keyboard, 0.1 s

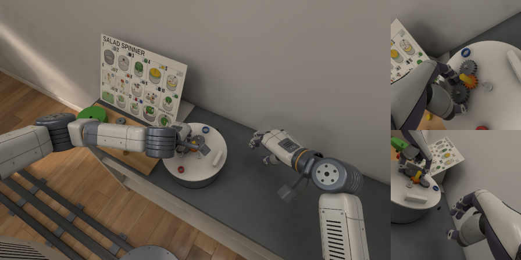R 177 555 289, -18 94 30, -48 -35 81, 27, tips 15 26 124, 24 68 126, 6 68 125, -9 40 66, -21 39 60. L -55 618 346, -2 100 -1, -24 -1 -97, 47, tips 15 -16 124, 24 -78 126, 7 -78 125, -10 -41 61, -22 -41 56. Base. Camera 753, -2 83 55, 100 2 0

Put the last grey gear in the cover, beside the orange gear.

R> x1 L> a4 r8 w3 e1 z14
